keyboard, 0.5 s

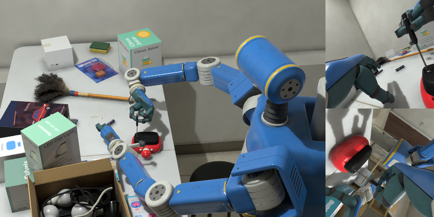R -99 1227 1537, -41 18 -90, 91 2 -41, 0, tips 17 37 106, 20 54 108, 7 45 63. L -211 1313 1537, -14 76 64, 60 58 -55, 85, tips 15 3 124, 21 -97 125, 4 -97 125. Base. Camera 1363, 0 60 80, 100 0 0

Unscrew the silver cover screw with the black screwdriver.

R> a1 r8 e3 thumb 0 -7 5 index -1 6 5 middle 0 0 -1
